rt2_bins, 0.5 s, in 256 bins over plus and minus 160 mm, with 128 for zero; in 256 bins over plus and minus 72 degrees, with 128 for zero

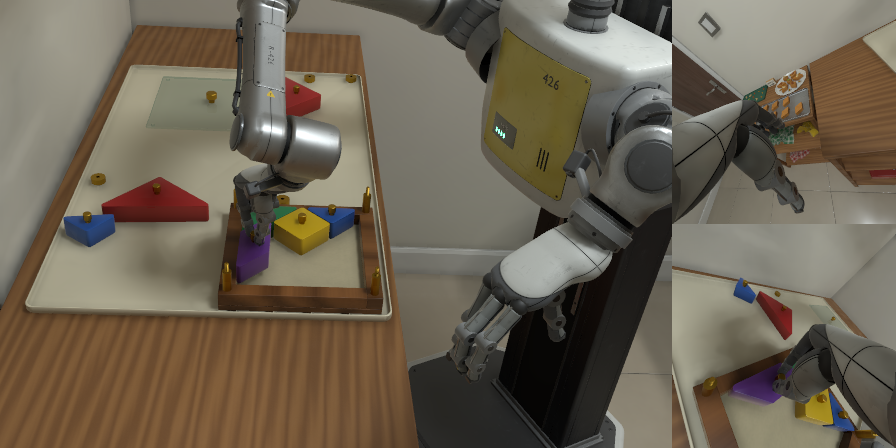R 576 -60 80, 1 -2 -100, 17 -99 2, 1, tips 17 38 134, 18 63 136, 7 48 68, -11 46 60. L 472 423 234, 0 0 -100, -100 0 0, 104, tips 9 10 133, 25 -112 135, 6 -113 135, -11 -113 131. Base. Camera 943 894 810, -39 -72 -57, -90 43 6

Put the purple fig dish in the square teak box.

0 128 129 120 129 129 129 255 128 127 128 128 128 128 128 128 128 128 128 128 128 128 128 128 128 128 0 128 128 128 128 128 128 128 128 128 128 128 128 128 128 128
